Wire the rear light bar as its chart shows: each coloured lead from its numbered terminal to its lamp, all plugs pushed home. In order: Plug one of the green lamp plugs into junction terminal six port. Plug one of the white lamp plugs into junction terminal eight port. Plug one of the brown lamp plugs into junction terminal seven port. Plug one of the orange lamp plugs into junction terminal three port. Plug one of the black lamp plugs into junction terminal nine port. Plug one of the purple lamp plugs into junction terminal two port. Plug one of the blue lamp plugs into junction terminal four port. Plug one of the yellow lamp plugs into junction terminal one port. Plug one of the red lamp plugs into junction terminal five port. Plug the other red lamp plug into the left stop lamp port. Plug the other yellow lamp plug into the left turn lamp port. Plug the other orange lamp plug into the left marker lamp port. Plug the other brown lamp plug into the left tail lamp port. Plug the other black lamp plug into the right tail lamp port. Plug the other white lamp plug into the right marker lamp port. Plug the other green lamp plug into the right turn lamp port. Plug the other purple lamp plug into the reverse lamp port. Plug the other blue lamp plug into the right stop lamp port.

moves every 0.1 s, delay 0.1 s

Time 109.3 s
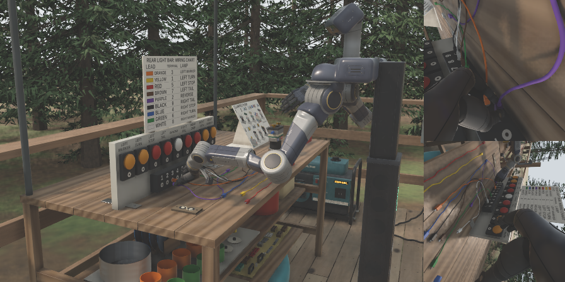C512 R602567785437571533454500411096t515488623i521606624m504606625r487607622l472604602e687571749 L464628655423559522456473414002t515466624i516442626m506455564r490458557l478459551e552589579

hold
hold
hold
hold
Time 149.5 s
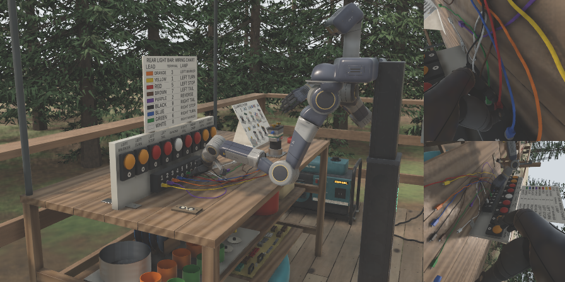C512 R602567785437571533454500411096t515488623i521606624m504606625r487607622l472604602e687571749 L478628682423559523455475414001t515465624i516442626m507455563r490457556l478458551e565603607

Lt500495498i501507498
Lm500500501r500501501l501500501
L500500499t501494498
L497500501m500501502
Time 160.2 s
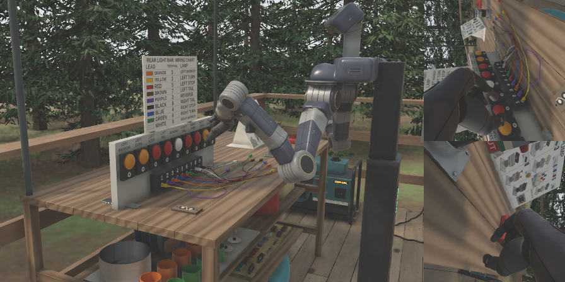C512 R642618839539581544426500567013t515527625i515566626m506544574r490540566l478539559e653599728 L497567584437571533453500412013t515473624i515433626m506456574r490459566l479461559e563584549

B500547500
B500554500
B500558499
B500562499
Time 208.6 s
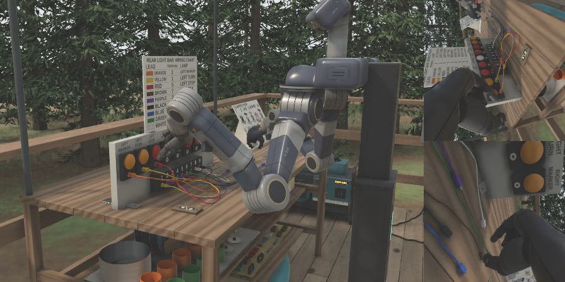C512 R559610754516581556404500528012t515528625i515566626m507543575r490540566l479539560e618605671 L470567534438571533453500412013t515473624i515433626m506456574r490459566l479461559e538584502

B500440501
B500445501
B500452500
B500462500
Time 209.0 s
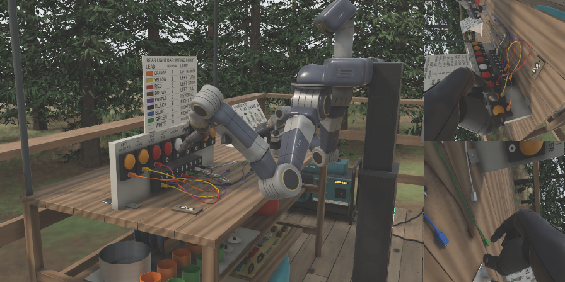C512 R571610779516581556404500527012t515528625i515566626m507543575r490540566l479539560e629605692 L483567558437571533453500412013t515473624i515433626m506456574r490459566l479461559e550584523

B500473500
B500486500
hold
hold
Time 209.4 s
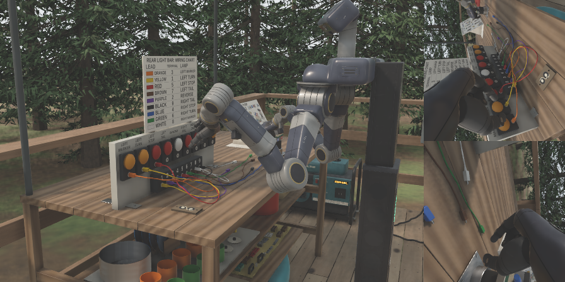C512 R575610785516581556404500527012t515528625i515566626m507543575r490540566l479539560e632605699 L487567565437571533453500412013t515473624i515433626m506456574r490459566l479461559e553584530

hold
hold
hold
R499506503
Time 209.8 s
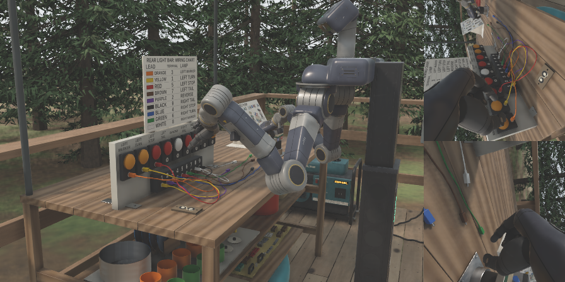C512 R574609784516581556404500527012t515528625i515566626m507543575r490540566l479539560e632605699 L486568564438571533453500412013t515473624i515433626m506456574r490459566l479461559e553584530

R494511504
R491516504
R490517505
R490517505
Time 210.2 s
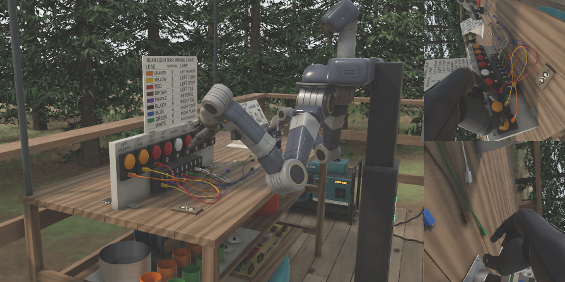C512 R571616787516581556404500527012t515528625i515566626m507543575r490540566l479539560e632605699 L486568564438571533453500412013t515473624i515433626m506456574r490459566l479461559e553584530

R492514505
R497508503
R500502500
hold
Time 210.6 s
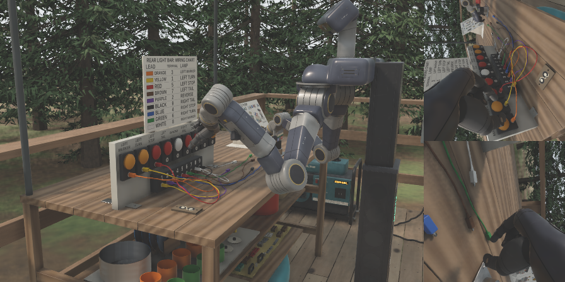C512 R568620788516581556404500527012t515528625i515566626m507543575r490540566l479539560e631605699 L486567564437571533453500412013t515473624i515433626m506456574r490459566l479461559e553584530

hold
hold
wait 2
R500500500
hold
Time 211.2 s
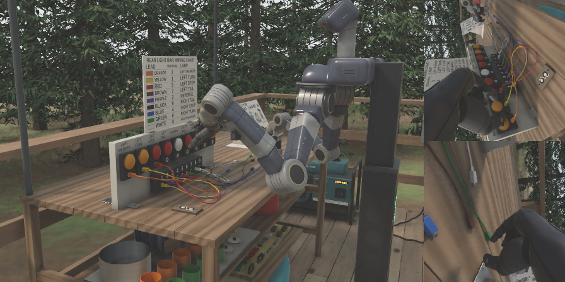C512 R568620788516581556404500527012t515528625i515566626m507543575r490540566l479539560e631605699 L486567564437571533453500412013t515473624i515433626m506456574r490459566l479461559e553584530

hold
hold
R494499499500504500500
R487499498500508500500
R480499498500511500500
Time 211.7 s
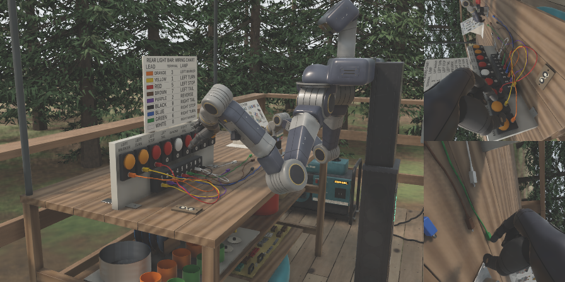C512 R565620788519581555406500533012t515528625i515566626m507543575r490540566l479539560e629604700 L486567564437571533453500412013t515473624i515433626m506456574r490459566l479461559e553584530

R477499499500513499500
R478498498501512500500
R483498498501510500500
R491499499500506500500
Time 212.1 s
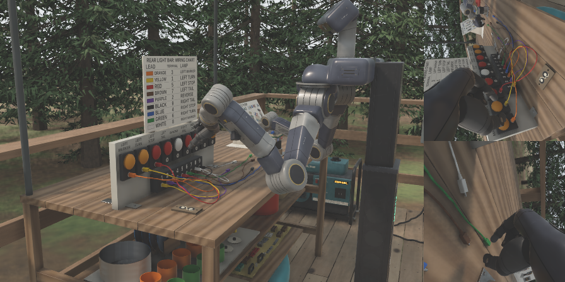C512 R557620787528581552412500547012t515528625i515566626m507543575r490540566l479539560e622602704 L486568564438571533453500412013t515473624i515433626m506456574r490459566l479461559e553584530

hold
hold
R501509499506501497500
R501519498512503493500
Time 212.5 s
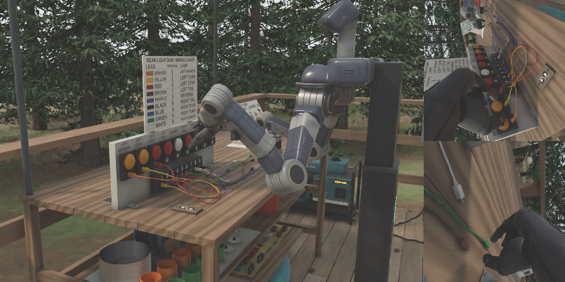C512 R556620787531580552414500551012t515528625i515566626m507543575r490540566l479539560e621602704 L486567564437571533453500412013t515473624i515433626m506456574r490459566l479461559e553584530

R500524496514503492500
R499522497513503492500
R499522497510502494500
R501521499506501497500t500502499i500497499
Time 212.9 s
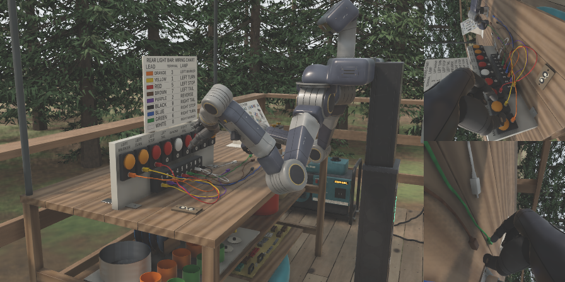C512 R555629786542565564417500555012t515528625i515566626m507543575r490540566l479539560e621604699 L486568564438571533453500412013t515473624i515433626m506456574r490459566l479461559e553584530

R502518499t501506498i501493498m500500499l500500499
R501513500t500503500i500497500m499500500l500499500
R501507500t500504499i500496499m500500499
Rt500507498i501493498m500500497r500501498l500500498
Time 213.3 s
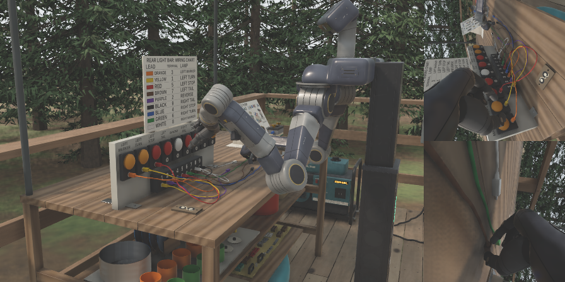C512 R556636786544562566417500555006t515532624i516561625m506543574r490540566l479539559e622605698 L486567564437571533453500412013t515473624i515433626m506456574r490459566l479461559e553584530

Rt500499500i500501500m500501500r500500501l500501500
Rt500496501m500500501r500500501
Rt500501500i500499500m500500501r500500501l500500501
Rt501508498i501492498m500500497r500500497l500500498
